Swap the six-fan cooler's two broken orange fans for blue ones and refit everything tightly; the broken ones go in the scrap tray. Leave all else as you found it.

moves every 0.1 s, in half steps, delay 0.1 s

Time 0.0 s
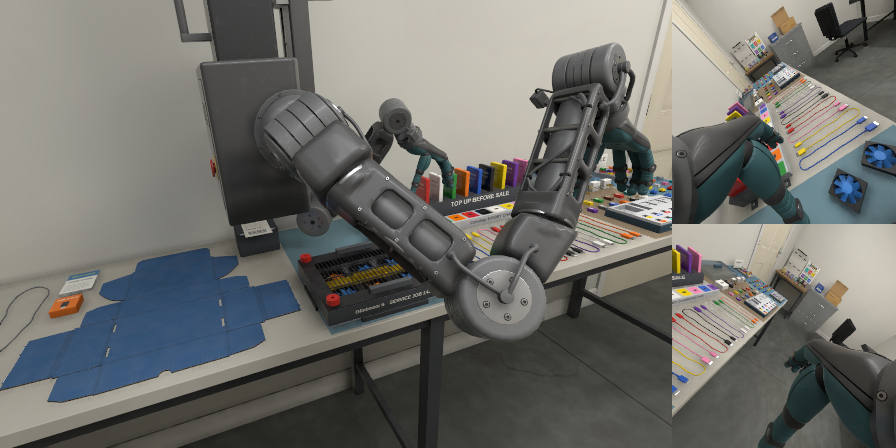C523 R609553405501600500594499535096t515488623i521606624m504606625r487607622e540567349 L557575492500600500406500466096t515512623i521394624m504394625r487393622e476594502

hold
R500498500 L500498500
R500490500e500490500 L500490500e500490500
R500478500e500476500 L500478500e500476500
R500466500e499464498 L500466500e498464501
R500458500e500458500 L500458500e500458500
R500450500e504454502 L500450500e506454499
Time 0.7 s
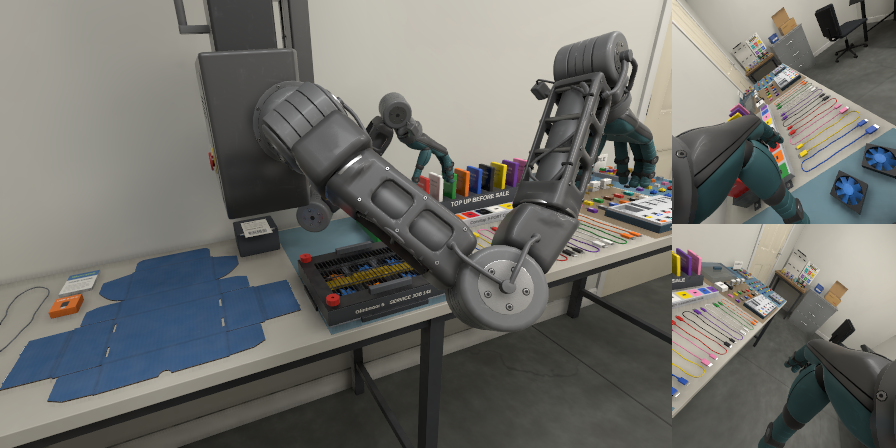C523 R608546405501600500594499535096t515488623i521606624m504606625r487607622e540560349 L557568492500600500406500466096t515512623i521394624m504394625r487393622e476587502

R500448500e506454503 L500448500e508454498
R500454500e503456501 L500452500e504456500
R500458500e500458500 L500458500e500458500
R500458500e500458500 L500458500e500458500
R500456500e500458500 L500458500e500458500
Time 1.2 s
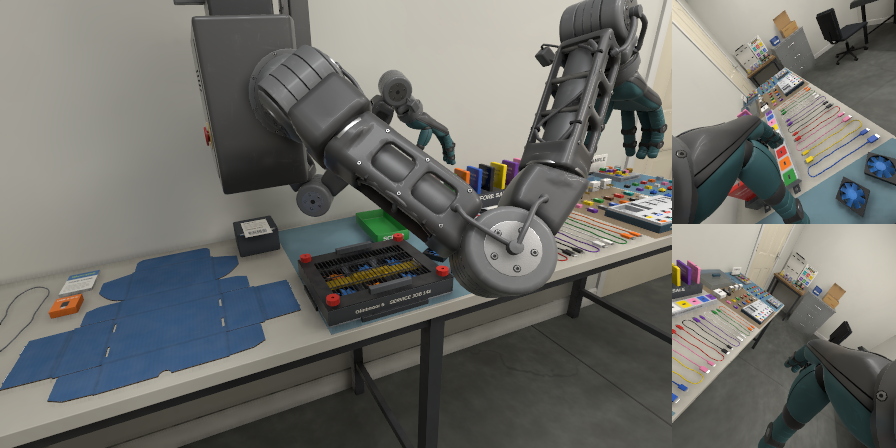C523 R608535405501600500594499535096t515488623i521606624m504606625r487607622e541548349 L557556492500600500406500466096t515512623i521394624m504394625r487393622e478576501

R500460500e500458500 L500460500e498458501
R500460500e500458500 L500458500e500458500
R500462500e499460498 L500460500e500458500
R500458500e500458500 L500458500e500458500
R500458500e500458500 L500458500e500458500
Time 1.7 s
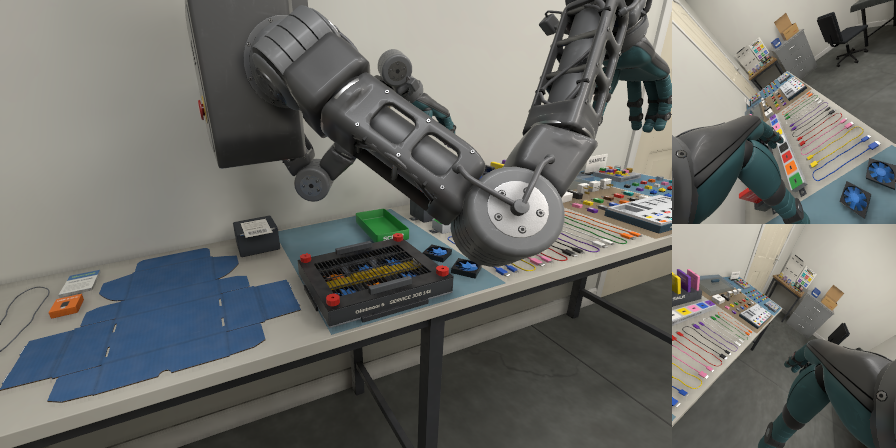C523 R608523405501600500594499535096t515488623i521606624m504606625r487607622e541537349 L557544492500600500406500466096t515512623i521394624m504394625r487393622e478565501

R500456500e500458500 L500458500e500458500
R500458500e500458500 L500460500e500458500
R500458500e500458500 L500458500e500458500
R500460500e500458500 L500458500e500458500
R500460500e498460501 L500460500e498458501
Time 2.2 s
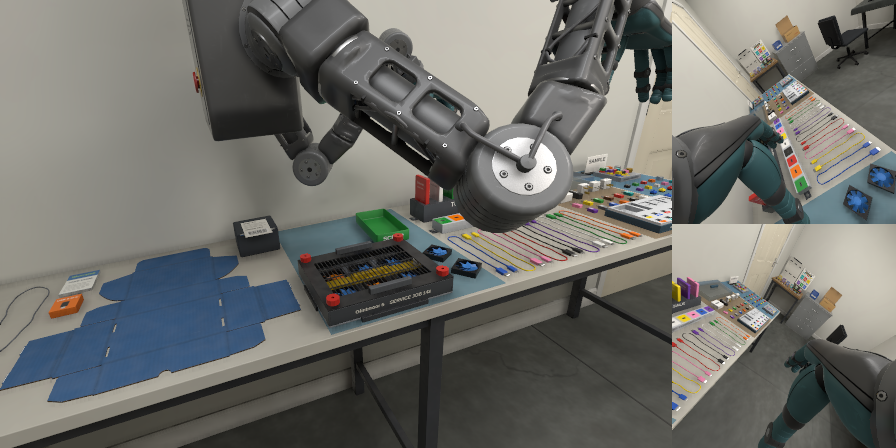C523 R608512405501600500594499535096t515488623i521606624m504606625r487607622e541526349 L557534492500600500406500466096t515512623i521394624m504394625r487393622e478553501

R500460500e500458500 L500460500e498458501
R500460500e499458498 L500460500e497458499
R500468500e495462499 L500468500e493460500
R500478500e495472499 L500478500e491472501
Le496486500
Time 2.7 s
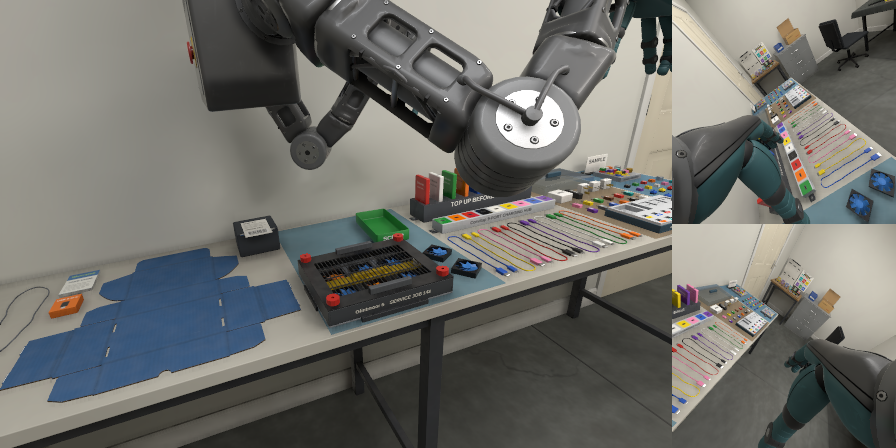C523 R609502405501600500594499535096t515488623i521606624m504606625r487607622e540516349 L557524492500600500406500466096t515512623i521394624m504394625r487393622e476543501

hold
hold
hold
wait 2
R498502501
R495514507498496504500
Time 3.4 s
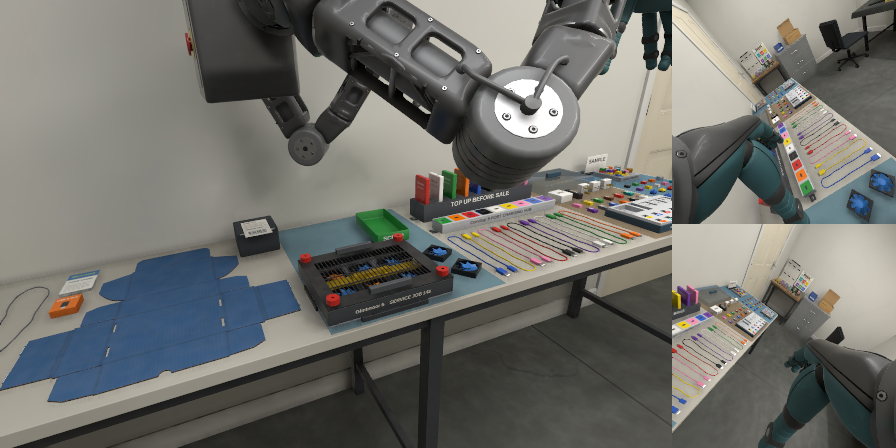C523 R608502405501600500594499535096t515488623i521606624m504606625r487607622e540516349 L557524492500600500406500466096t515512623i521394624m504394625r487393622e476543501

R488534516492490507500
R482554524488484511500
R472574535486478515500
R460592542482470520500e487524514
R446610547479464524500e484530516
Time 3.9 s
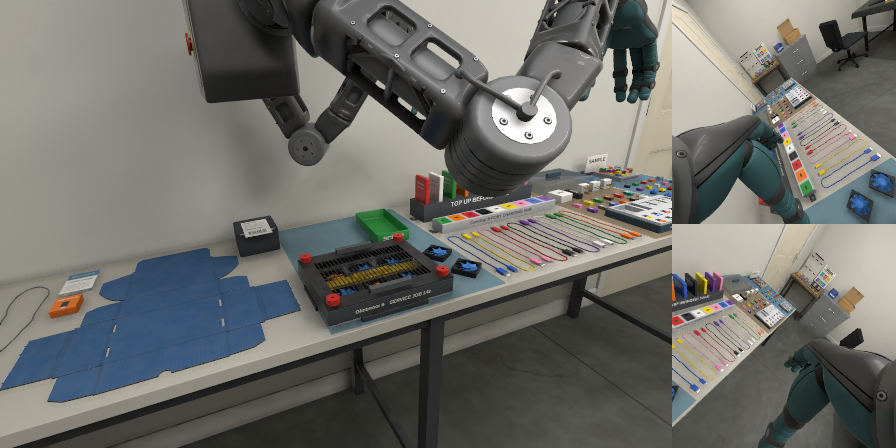C523 R602518412490599487586515549096t515488623i521606624m504606625r487607622e538519350 L557524492500600500406500466096t515512623i521394624m504394625r487393622e476543501

R430624550477458525500e480532516
R412634551476452530500e474534515
R392642549476446535500e471534517
R372648546477440536500e464538518
R350648541478434538500
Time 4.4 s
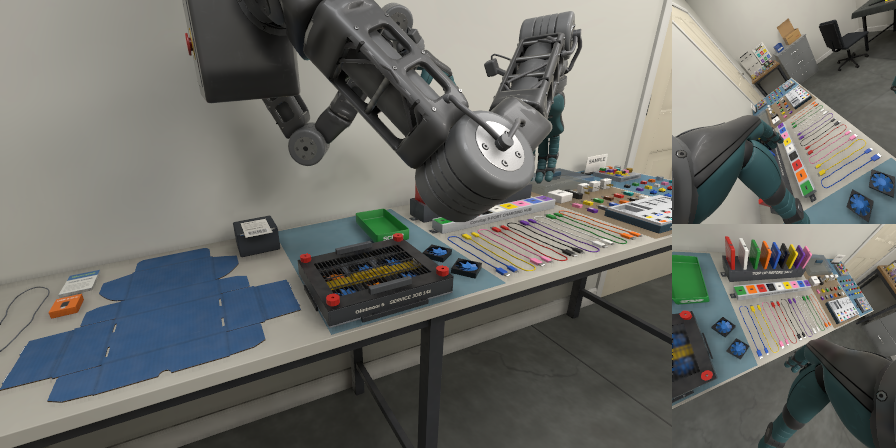C523 R572558424476586454541552575096t515488623i521606624m504606625r487607622e531528355 L557524492500600500406500466096t515512623i521394624m504394625r487393622e476543501

R330642534481430543500
R312632523485428546500
R295620513489426548500
R281606502491424552500
R271586492494422554500e433538520
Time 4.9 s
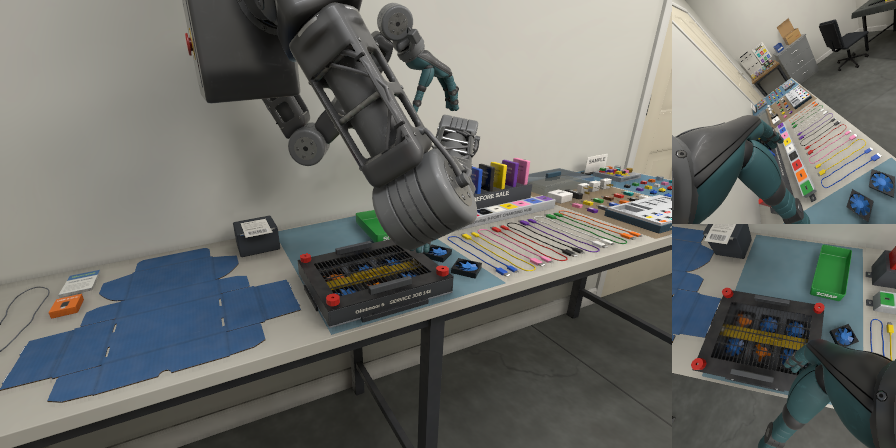C523 R519590427484568429461562568096t515488623i521606624m504606625r487607622e517539360 L557524492500600500406500466096t515512623i521394624m504394625r487393622e476543501

R263566482500420556500e425536518
R252550475507420560500e419532519
R243534471515418565500e410530524
R231516471520416571500r497516498e397528530
R233490474526418573500r498508498e390522538
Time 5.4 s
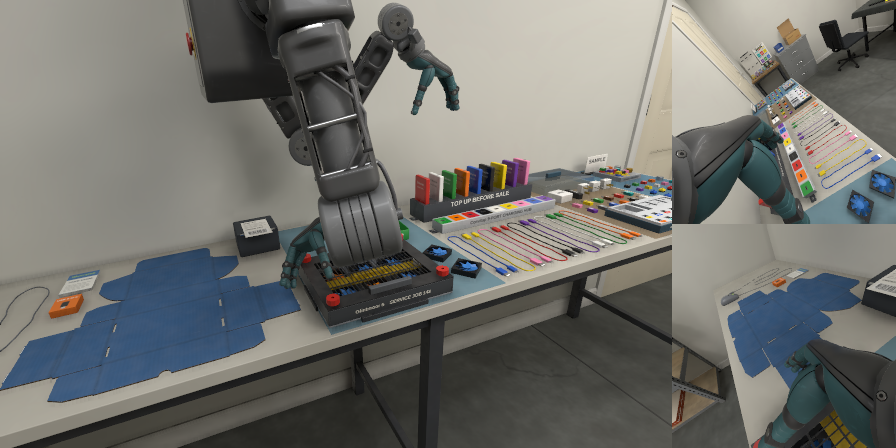C523 R452599421499573431402513515096t515488623i521606624m504606625r488608622e495547366 L557524492500600500406500466096t515512623i521394624m504394625r487393622e476543501

R253466481534424571500r500501500e389512539
R273452491542432564500e390504541
R298452515550442550500e393496546
R342466547554460529500r500499500e406490550
R396480572552478509500e427486545
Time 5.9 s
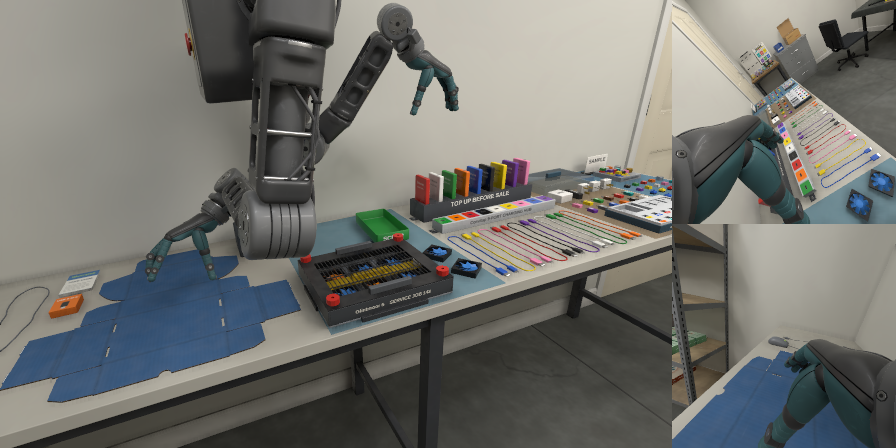C523 R402590424494592460411477462096t515488623i521606624m504606625r488607622e466548378 L557524492500600500406500466096t515512623i521394624m504394625r487393622e476543501

R438488577546490499500e446488538
R459490572539494496500e458488531
R470490564532496495500e467490526
R478490554527498494500e474490519
R486492543520500495500e481492515
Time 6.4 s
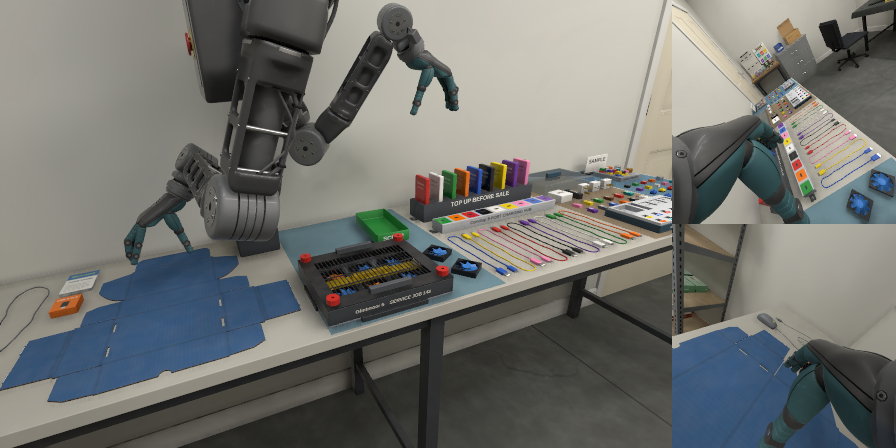C523 R390588444499600495413496450096t515488623i521606624m504606625r488607622e455545387 L557523492500600500406500466096t515512623i521394624m504394625r487393622e476543501

R490492531515500498500e487494510
R496496516509500499500
R499498505
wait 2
R501500502
R502498508500506500500
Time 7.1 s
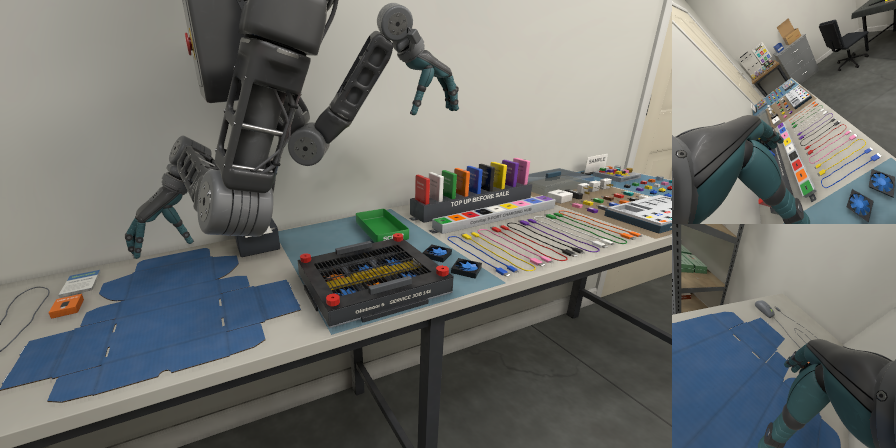C523 R389587448500600500413500450096t515488623i521606624m504606625r488607622e454544388 L557524492500600500406500466096t515512623i521394624m504394625r487393622e476543501

R508494521499518498500
R514488536497532499500
R522484550497546502500e484494488
R533484562495560503500e479492484
R549486569492570502500e478490483
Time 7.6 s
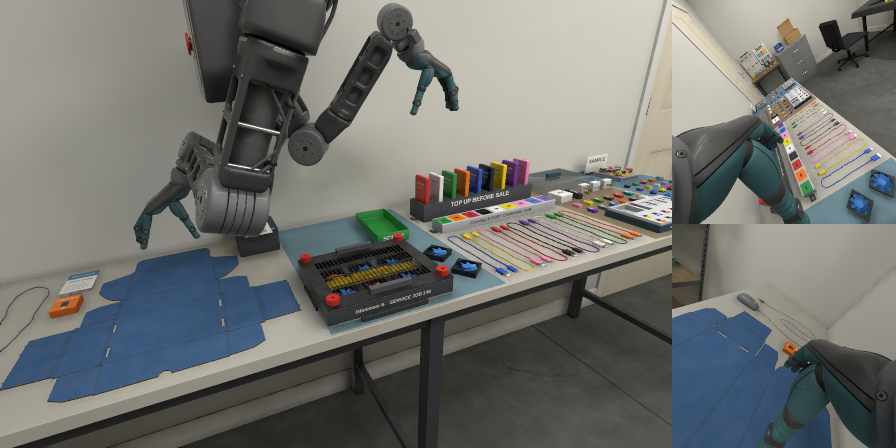C523 R393584457499600498403498476096t515488623i521606624m504606625r488607622e451543386 L557524492500600500406500466096t515512623i521394624m504394625r487393622e476543501

R569488576489580502500e478490483
R590494575487590501500e476488479
R609500569485598502500e477486476
R631508558485604502500e475484473
R651516542484610500500e474482471
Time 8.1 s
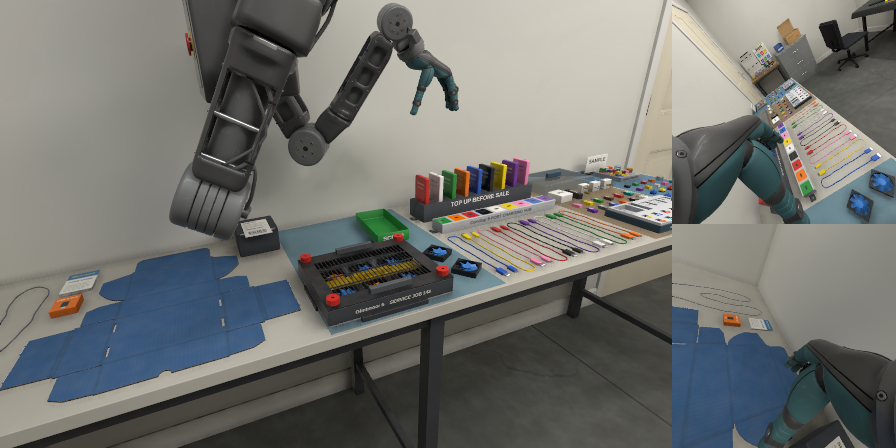C523 R415582475491599489416498554096t515488623i521606624m504606625r488607622e444539381 L557523492500600500406500466096t515512623i521394624m504394625r487393622e476543501

R668524518481612499500e473480469
R681530493483610498500e473478469
R687532468486608496500
R686528443489604493500
R681524421489596488500
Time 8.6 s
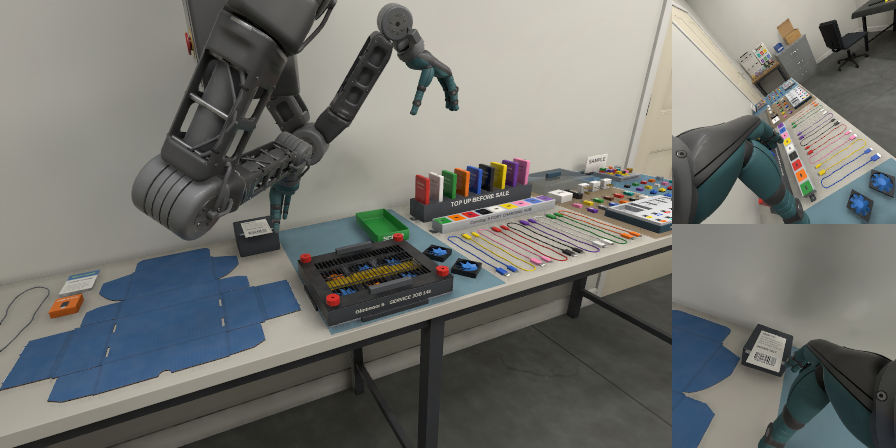C523 R466589473479597491511511599096t515488623i521606624m504606625r488607622e437533373 L557524492500600500406500466096t515512623i521394624m504394625r487393622e476543501

R670516406491588484500e479478471
R653506397494580482500e482478469
R636498396498570480500e481478472
R615490399498558480500e483478478
R593486409498546480500e485480481
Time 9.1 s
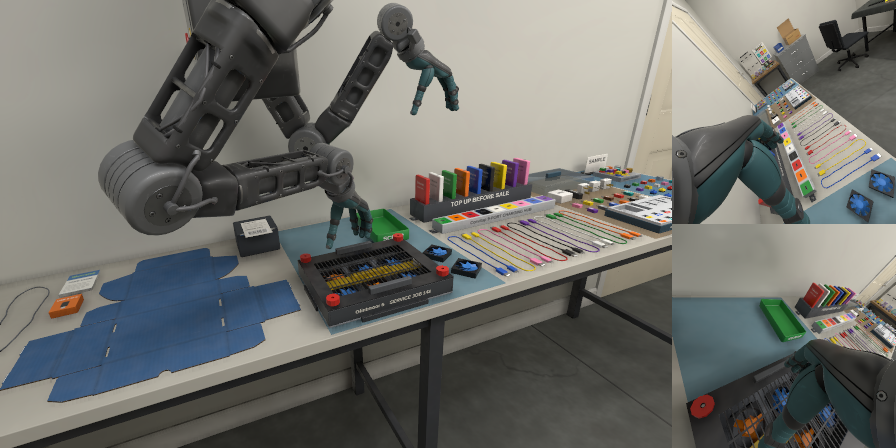C523 R503591450488599499569509571096t515488623i521606624m504606625r488607622e432528366 L557524492500600500406500466096t515512623i521394624m504394625r487393622e476543501

R574484425497536483500e488482486
R555486443499528487500e491486492
R534488462499518491500e493490495
R517494481499508494500e496496498
hold
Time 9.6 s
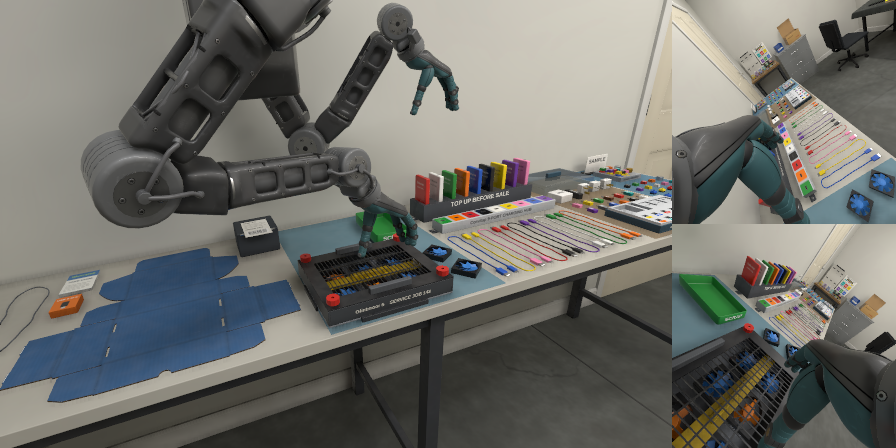C523 R519587434499600500586500550096t515488623i521606624m504606625r488607622e430525363 L557524492500600500406500466096t515512623i521394624m504394625r487393622e476543501

R500500500
hold
hold
hold
L500504500
L498514501
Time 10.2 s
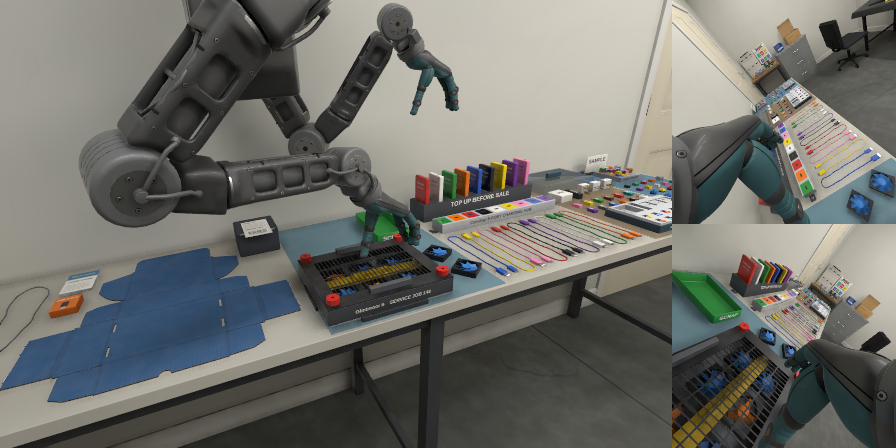C523 R519587434500600500587500550096t515488623i521606624m504606625r488607622e430525363 L557524492500600500406500466096t515512623i521394624m504394625r487393622e476543501

L495526503
L490536503498502501500e463516492
L488546503e452518484
L483556503497502499500e441520486
L480564505497504499500e431520489
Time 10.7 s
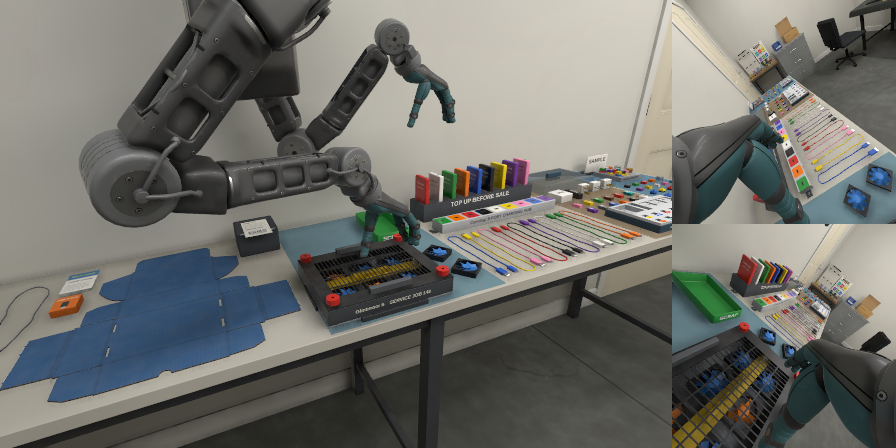C523 R519587434500600500586500550096t515488623i521606624m504606625r488607622e430525363 L554536493500600498405500468096t515512623i521394624m504394625r487393622e465547500

L472572504e423518487
L467576503500502500500e414514483
L458580503500504500500e407510482
L453580502e399504482
L444580500500504500500e397496481
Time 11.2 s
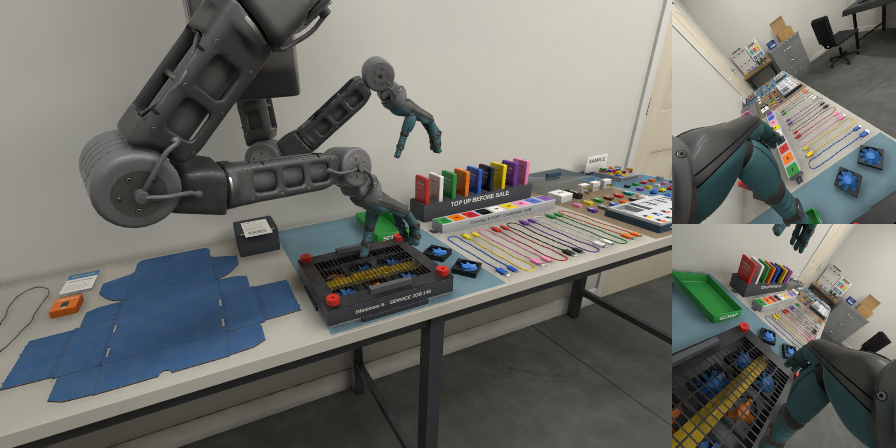C523 R519587434500600500586500550096t515488623i521606624m504606625r488607622e430525363 L545555493500600497404499470096t515512623i521394624m504394625r487393622e442550495

L438578497500504500500e394488480
L432574495500504500500e394482480
L430568494500506500500e397474481
L427562494503506501500e401468481
L426554492503506501500e407462482
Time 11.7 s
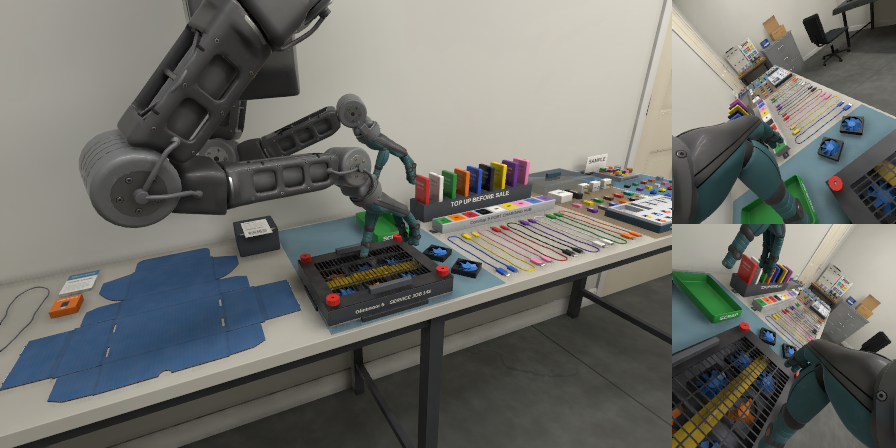C523 R519587434500600500586500550096t515488623i521606624m504606625r488607622e430525363 L525575492500600498403500475096t515512623i521394624m504394625r487393622e415544490

L428548491503506501500e413458486
L430540492502506499500e420454486
L432534491500506500500e428454488
L438528489500504500500e438456489
L447520492503504501500e449458492
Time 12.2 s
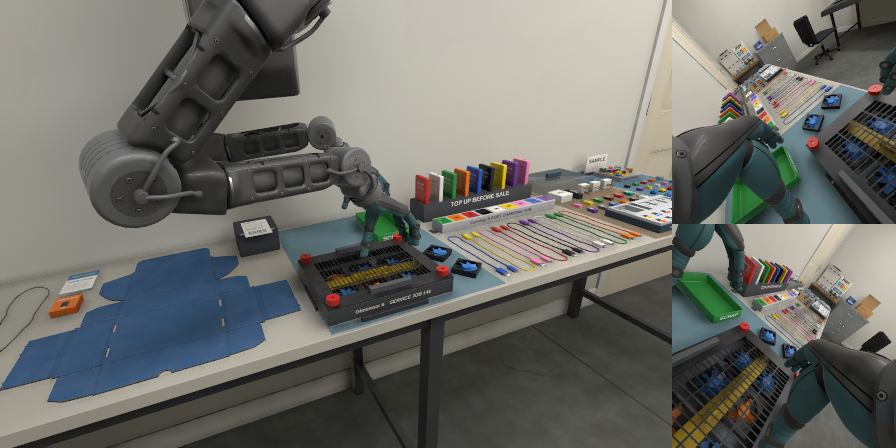C523 R519587434500600500586500550096t515488623i521606624m504606625r488607622e430525363 L509584490500600499402500480096t515512623i521394624m504394625r487393622e394532487

L454514492503504501500e458464495
L464512493500504500500e467470496
L474508494e477478497
L482504497500502500500e485484497
hold
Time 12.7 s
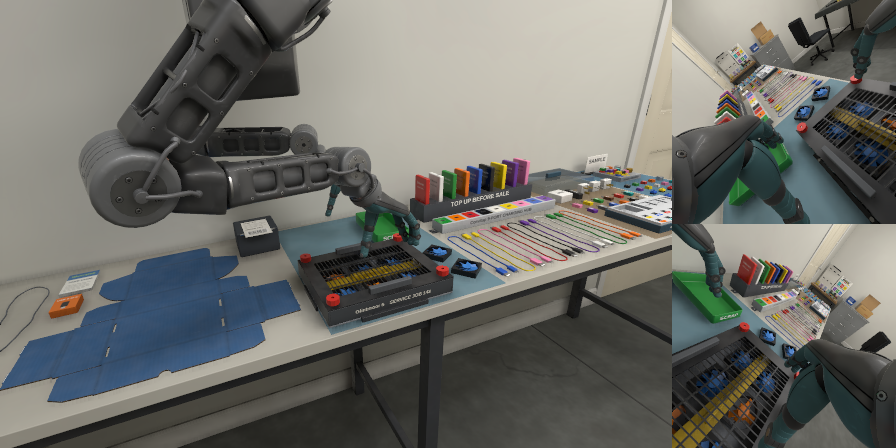C523 R519587434500600500586500550096t515488623i521606624m504606625r488607622e430525363 L500587488500600500402500482096t515512623i521394624m504394625r487393622e386525486

hold
L500500500
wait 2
B500500501
B500500503
B500500507
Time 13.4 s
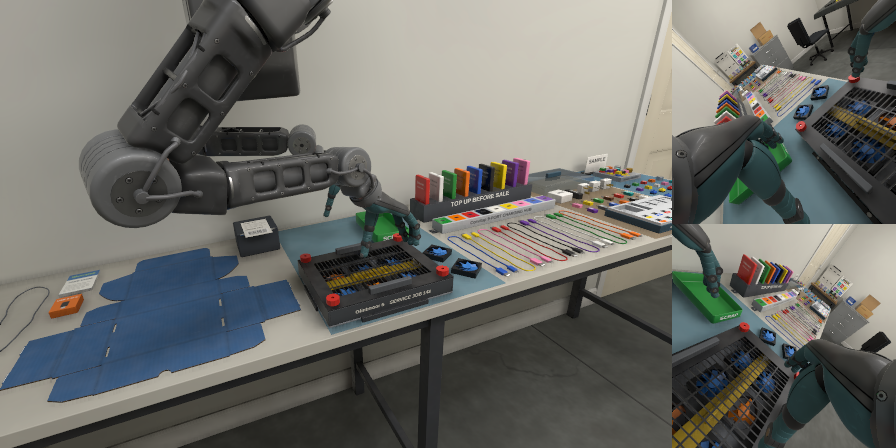C523 R519587434500600500586500551096t515488623i521606624m504606625r488607622e430525363 L499587488500600500402500482096t515512623i521394624m504394625r487393622e385525485

B500500511
B500500515
B500500519
B500500523
B500500526
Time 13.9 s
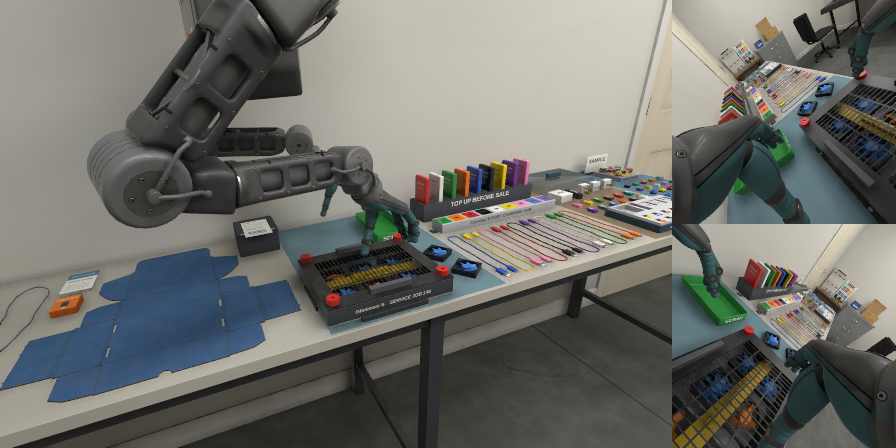C523 R519587438500600500583500556096t515488623i521606624m504606625r488607622e435525362 L496587491500600500403500476096t515512623i521394624m504394625r487393622e383525481

B500500530
B500500533
B500500537
B500500540
B500500544
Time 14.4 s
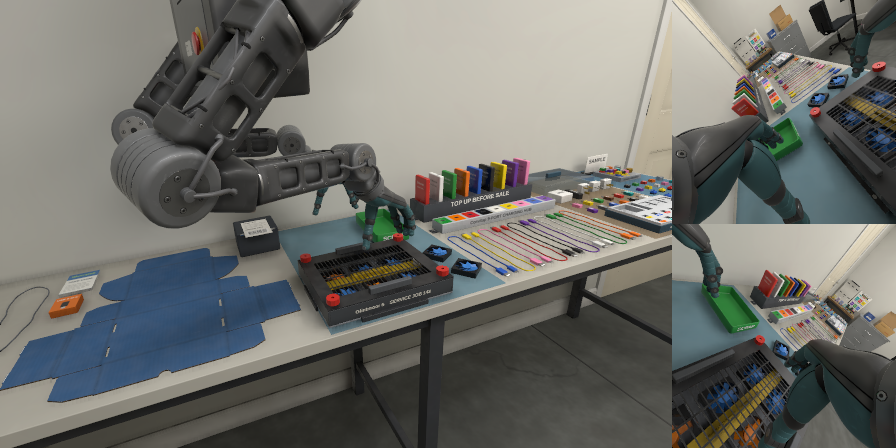C523 R519587448500600500574500567096t515488623i521606624m504606625r488607622e445525360 L489587497500600500407500463096t515512623i521394624m504394625r487393622e378525472

B500500547
B500500551
B500500554
B500500557
B500500559
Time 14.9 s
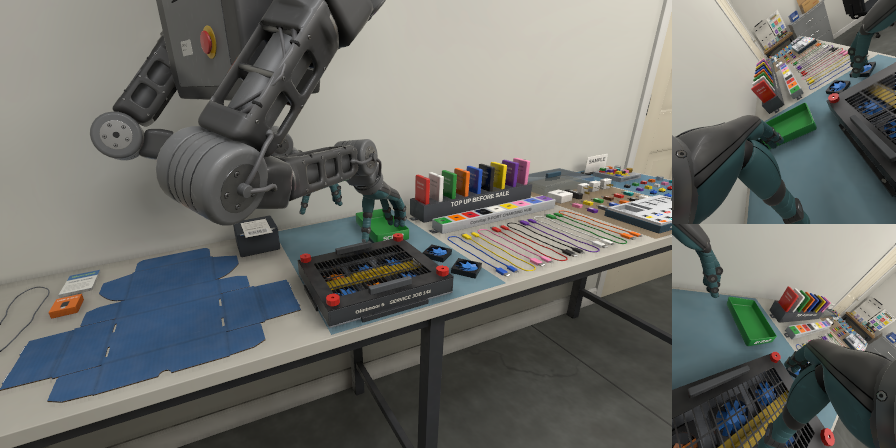C523 R517587459500600500561500579096t515488623i521606624m504606625r488607622e461525360 L478587502500600500415500447096t515512623i521394624m504394625r487393622e374525457

B500500562
B500500565
B500500568
B500500570
B500500572
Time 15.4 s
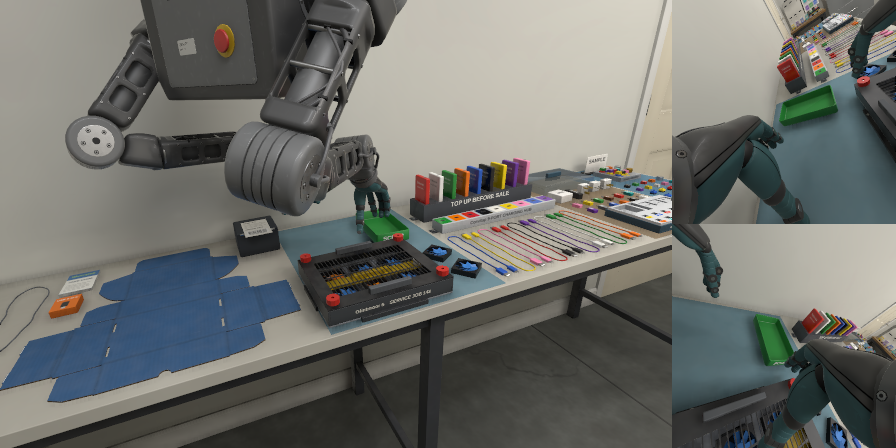C523 R511587474500600500540500591096t515488623i521606624m504606625r488607622e480525364 L463587506500600500431500428096t515512623i521394624m504394625r487393622e372525437

B500500575
B500500577
B500500579
B500500580
B500500582
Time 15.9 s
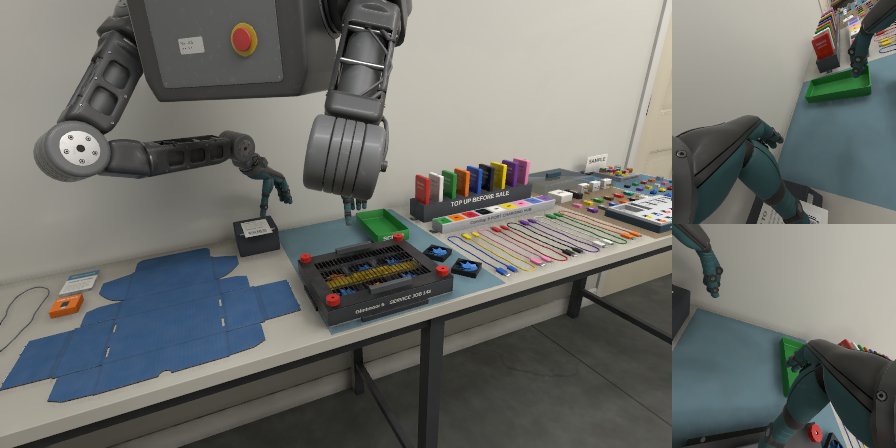C523 R499587488500600500513500599096t515488623i521606624m504606625r488607622e501525375 L444587506500600500454500411096t515512623i521394624m504394625r487393622e377525414

B500500583
B500500585
B500500586
B500500587
B500500588
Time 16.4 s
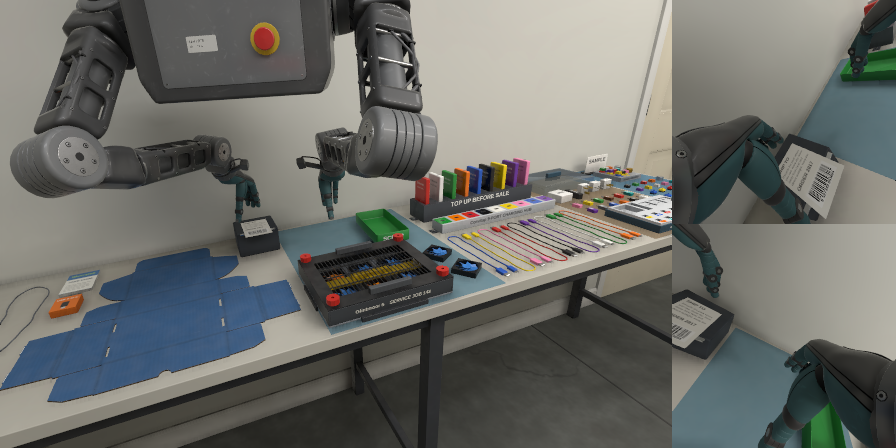C523 R482587500500600500481500598096t515488623i521606624m504606625r488607622e519525393 L424587499500600500484500401096t515512623i521394624m504394625r487393622e389525391

B500500589
B500500589
B500500589
B500500590
B500500590
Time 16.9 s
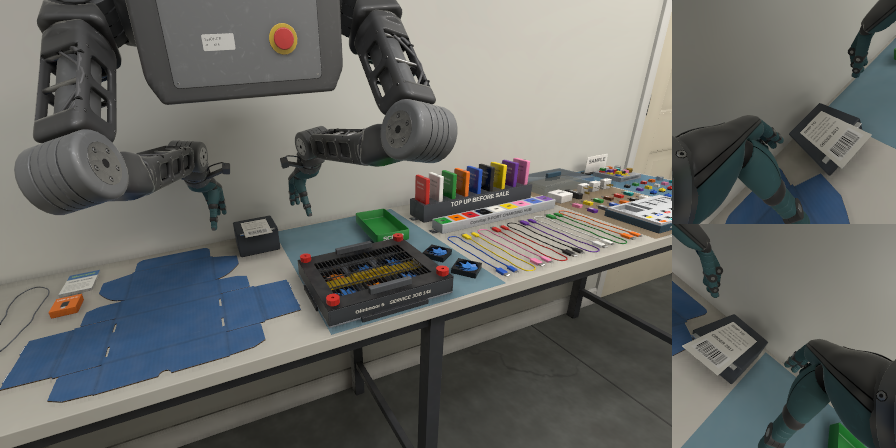C523 R461587506500600500450500587096t515488623i521606624m504606625r488607622e531525417 L407587486500600500517500402096t515512623i521394624m504394625r487393622e409525372

B500500590
B500500589
B500500589
B500500588
B500500587
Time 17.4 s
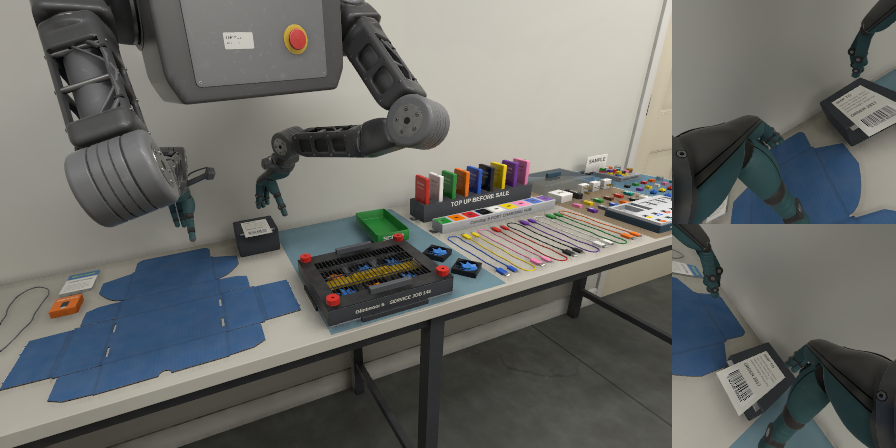C523 R437587504500600500422500563096t515488623i521606624m504606625r488607622e535525443 L394587466500600500551500414096t515512623i521394624m504394625r487393622e434525361

B500500586
B500500586
B500500584
B500500583
B500500581
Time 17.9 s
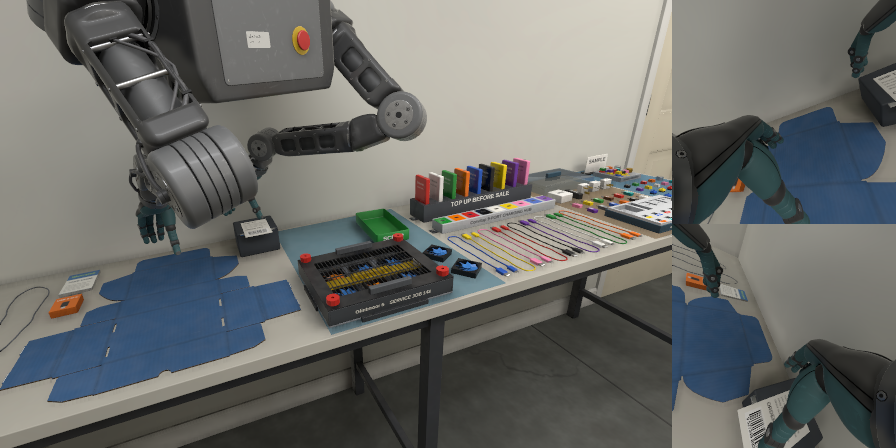C523 R420587497500600500408500539096t515488623i521606624m504606625r488607622e530525469 L389587448500600500573500432096t515512623i521394624m504394625r487393622e460525359

B500500579
B500500577
B500500576
B500500574
B500500571
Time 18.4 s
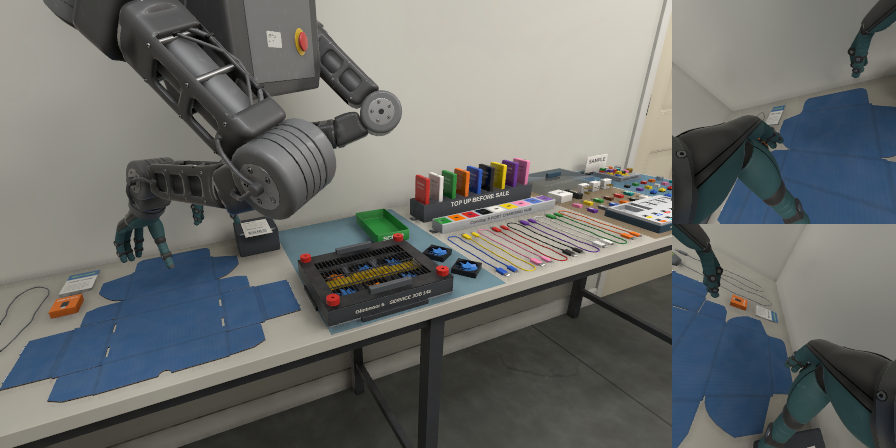C523 R406587485500600500401500511096t515488623i521606624m504606625r488607622e519525489 L390587430500600500590500456096t515512623i521394624m504394625r487393622e483525364

B500500568
B500500566
B500500563
B500500560
B500500557
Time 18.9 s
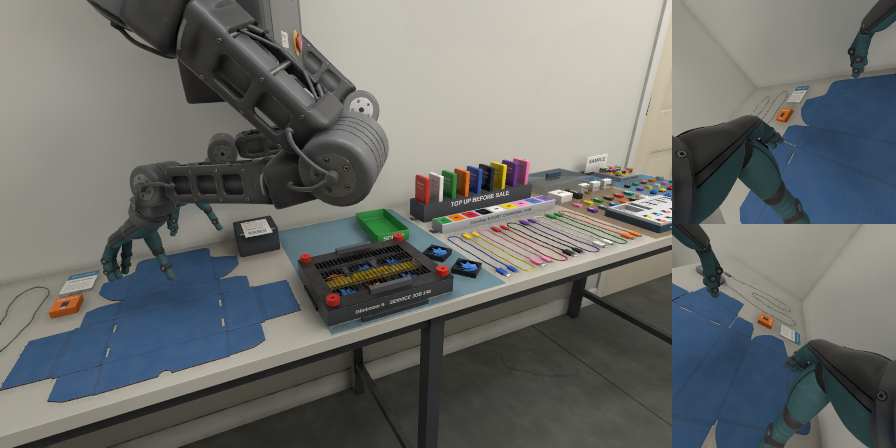C523 R397587472500600500401500487096t515488623i521606624m504606625r488607622e506525503 L394587414500600500598500479096t515512623i521394624m504394625r487393622e500525373

B500500555
B500500552
B500500549
hold
hold
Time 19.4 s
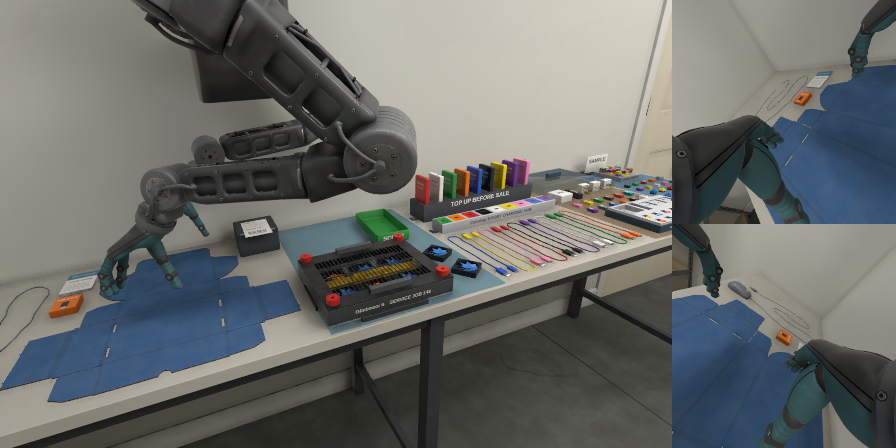C523 R392587462500600500405500470096t515488623i521606624m504606625r488607622e494525511 L400587405500600500600500496096t515512623i521394624m504394625r487393622e511525382

hold
hold
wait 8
B499500500
B496499500
B492498500
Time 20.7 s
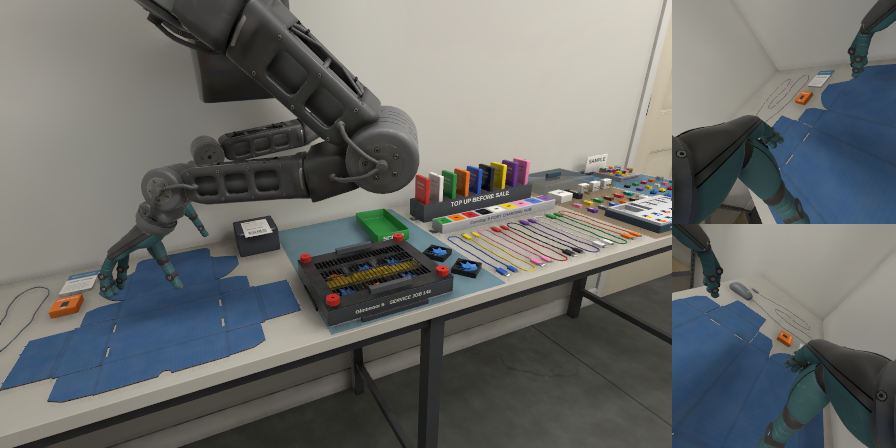C523 R393587462500600500405500470096t515488623i521606624m504606625r488607622e495525511 L400587405500600500600500495096t515512623i521394624m504394625r487393622e512525382

B487497500
B482496500
B477495500
B472494500
B468492500
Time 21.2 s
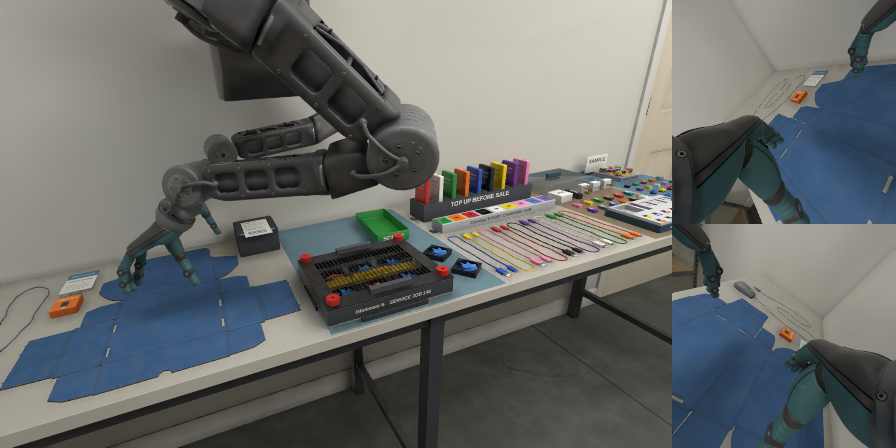C523 R404587466500600500405500470096t515488623i521606624m504606625r488607622e505525515 L411587409500600500600500495096t515512623i521394624m504394625r487393622e522525386

B464491500
B459491500
B455491500
B452489500
B449488500
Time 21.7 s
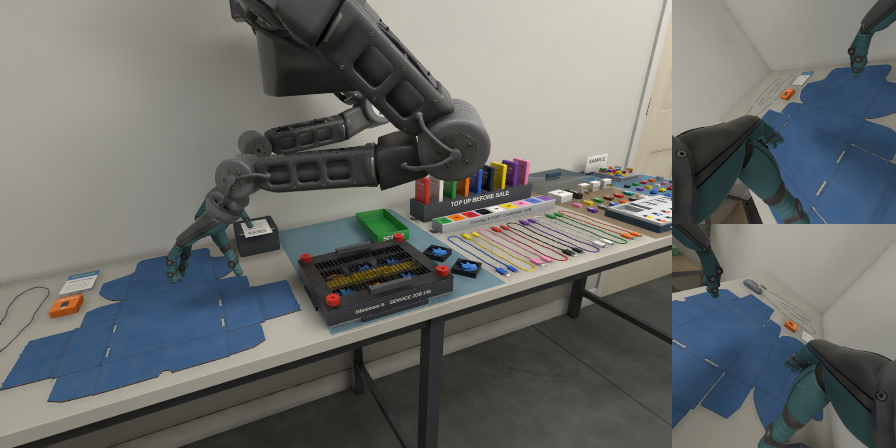C523 R424587473500600500405500470096t515488623i521606624m504606625r488607622e527525523 L431587416500600500600500495096t515512623i521394624m504394625r487393622e543525394

B445488500
B442487500
B439486500
B437486500
B435485500
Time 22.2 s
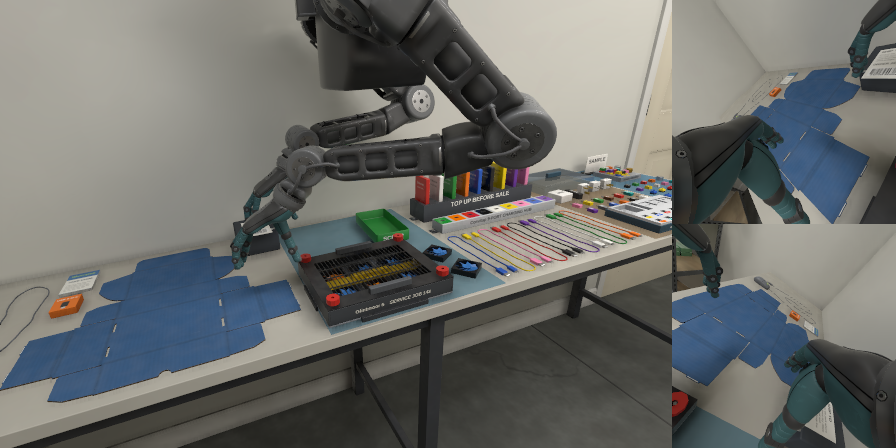C523 R458587486500600500405500470096t515488623i521606624m504606625r488607622e557525534 L465587429500600500600500495096t515512623i521394624m504394625r487393622e573525405

B433484500
B431484500
B429485500
B428484500
B428483500
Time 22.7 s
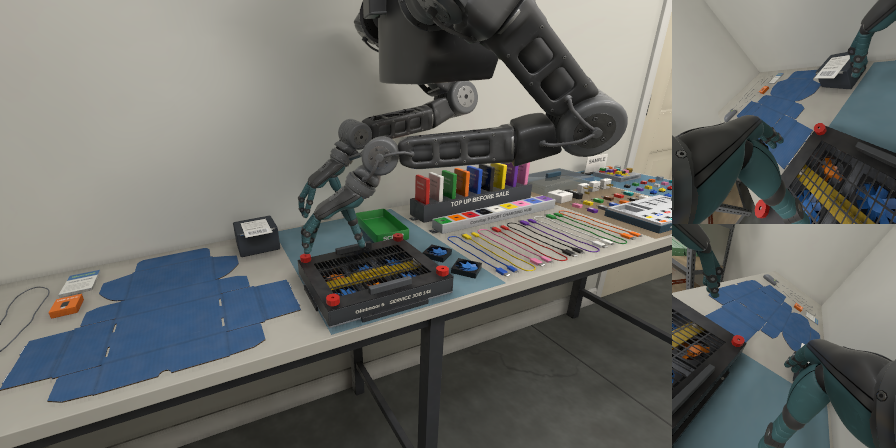C523 R490587497500600500405500470096t515488623i521606624m504606625r488607622e593525547 L497587440500600500600500495096t515512623i521394624m504394625r487393622e609525418

B428484500
B427484500
B428483500
B428483500
B429484499
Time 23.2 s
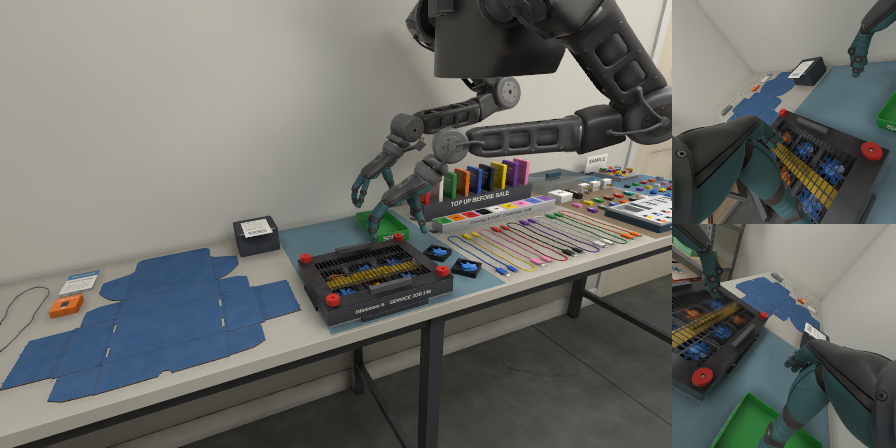C523 R527587512500600500405500470096t515488623i521606624m504606625r488607622e630525561 L535587455500600500600500495096t515512623i521394624m504394625r487393622e646525432

B430485499
B432485500
B434484500
B436485500
B438486500
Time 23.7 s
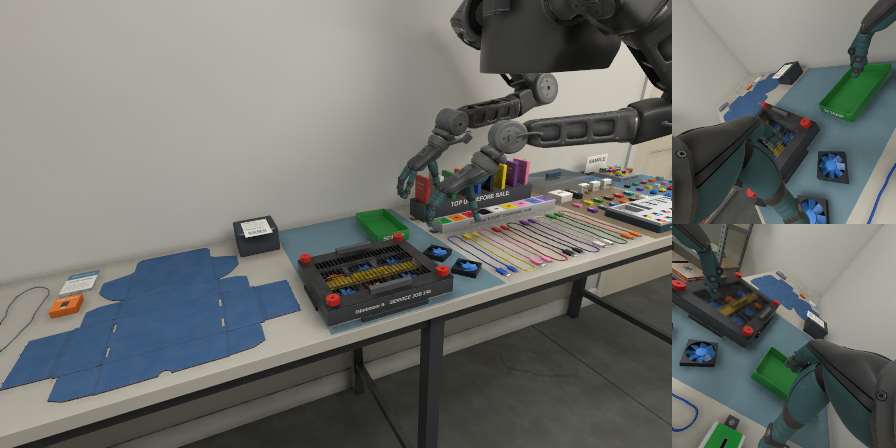C523 R562587524500600500405500470096t515488623i521606624m504606625r488607622e665525573 L569587467500600500600500495096t515512623i521394624m504394625r487393622e681525444

B441487500
B444487500
B447488500
B450489500
B454489500
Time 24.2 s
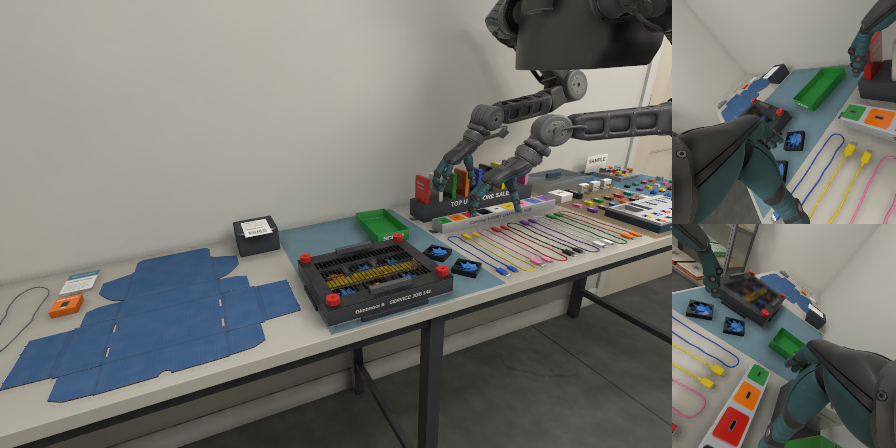C523 R593587535500600500405500470096t515488623i521606624m504606625r488607622e693525583 L601587478500600500600500495096t515512623i521394624m504394625r487393622e710525454

B458490500
B462492500
B467493500
B471493500
B475494500
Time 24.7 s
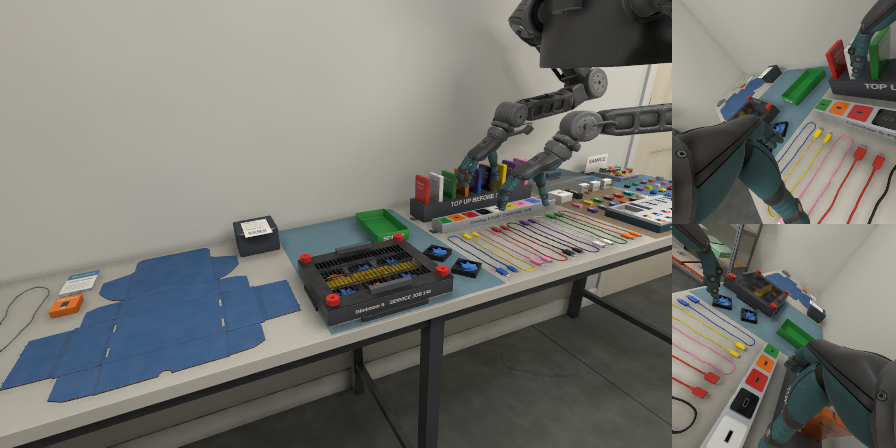C523 R610587541500600500405500470096t515488623i521606624m504606625r488607622e712525590 L617587484500600500600500495096t515512623i521394624m504394625r487393622e728525461

B480495500
B485497500
B489498500
B494498500
hold
